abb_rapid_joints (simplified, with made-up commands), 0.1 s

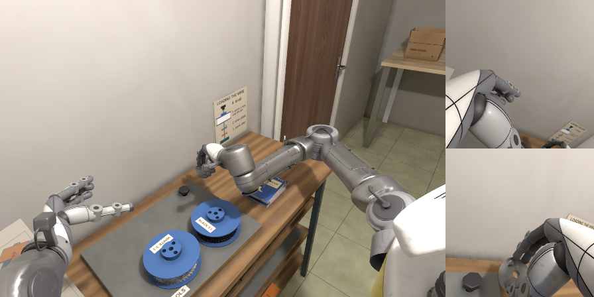R joints 56 72 -54 128 26 -100 110, 659 -364 1015, 44 -9 -89, 62 -69 38, 36, tips 15 26 133, 26 77 134, 7 80 135, -11 46 61. L joints 65 50 -26 92 -83 49 -114, 645 35 1234, -13 -96 -26, -99 13 0, 104, tips 9 10 133, 25 -112 135, 7 -113 135, -11 -113 131. Torso joints 621. Base. Camera 244 308 1599, 38 -75 -54, -90 -42 -4
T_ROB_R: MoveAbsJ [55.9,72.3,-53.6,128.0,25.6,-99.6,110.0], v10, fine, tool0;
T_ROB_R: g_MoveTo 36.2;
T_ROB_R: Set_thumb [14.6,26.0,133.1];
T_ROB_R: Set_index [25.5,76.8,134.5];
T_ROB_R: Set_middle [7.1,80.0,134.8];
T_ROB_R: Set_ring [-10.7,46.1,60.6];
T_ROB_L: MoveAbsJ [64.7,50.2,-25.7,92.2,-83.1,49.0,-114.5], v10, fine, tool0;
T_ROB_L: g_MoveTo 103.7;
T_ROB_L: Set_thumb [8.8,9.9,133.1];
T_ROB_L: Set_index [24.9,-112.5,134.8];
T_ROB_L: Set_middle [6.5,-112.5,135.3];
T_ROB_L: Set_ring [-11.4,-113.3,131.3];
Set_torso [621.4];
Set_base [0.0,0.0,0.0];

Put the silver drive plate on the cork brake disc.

T_ROB_R: MoveAbsJ [53.0,80.1,-51.1,130.3,28.6,-96.6,108.8], v400, fine, tool0;
T_ROB_R: g_MoveTo 21.3;
T_ROB_R: Set_thumb [15.6,51.0,124.4];
T_ROB_R: Set_index [24.3,67.9,132.5];
T_ROB_R: Set_middle [5.9,66.0,130.7];
T_ROB_L: MoveAbsJ [64.5,50.2,-25.7,92.3,-83.1,48.9,-114.5], v10, fine, tool0;
Set_torso [622.7];
Set_base [-0.1,0.0,0.0];
